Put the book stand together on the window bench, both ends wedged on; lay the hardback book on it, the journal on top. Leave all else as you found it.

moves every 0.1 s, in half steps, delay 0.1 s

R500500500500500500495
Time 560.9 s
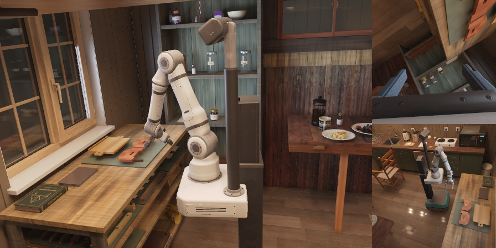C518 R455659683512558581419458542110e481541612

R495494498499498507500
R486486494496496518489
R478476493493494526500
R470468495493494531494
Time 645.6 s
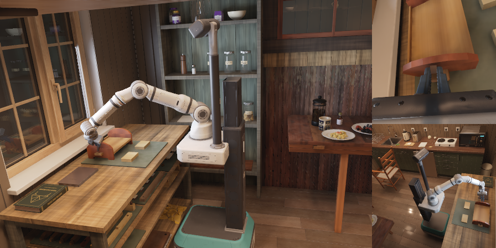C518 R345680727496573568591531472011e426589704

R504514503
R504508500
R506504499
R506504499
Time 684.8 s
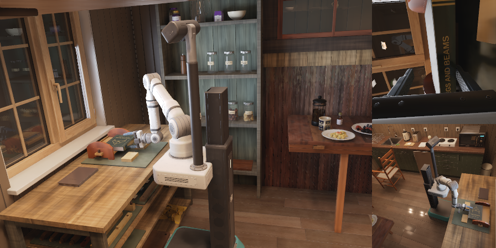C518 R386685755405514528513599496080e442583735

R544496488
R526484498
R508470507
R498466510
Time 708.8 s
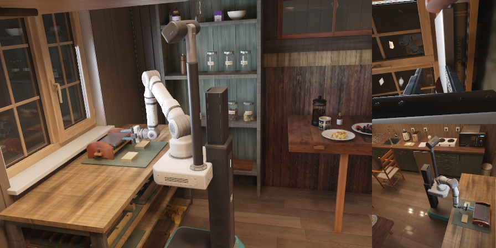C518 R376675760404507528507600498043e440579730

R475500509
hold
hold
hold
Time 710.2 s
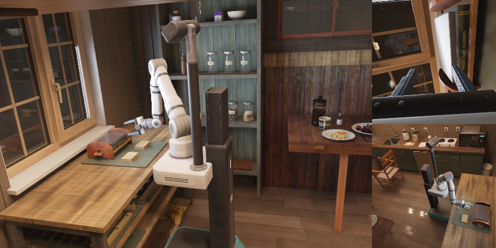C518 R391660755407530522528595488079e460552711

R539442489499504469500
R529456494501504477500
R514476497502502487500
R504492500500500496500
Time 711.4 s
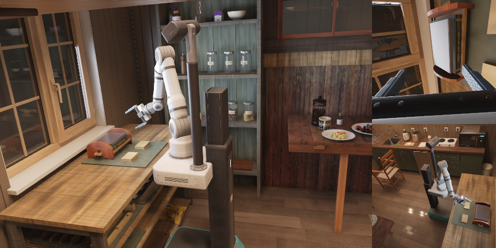C518 R398648754416549524547587487110e469541693

hold
hold
hold
hold
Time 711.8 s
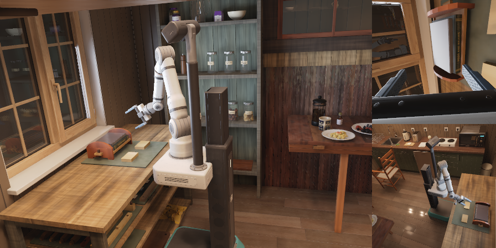C518 R398648754416548524547587487110e469541693

done
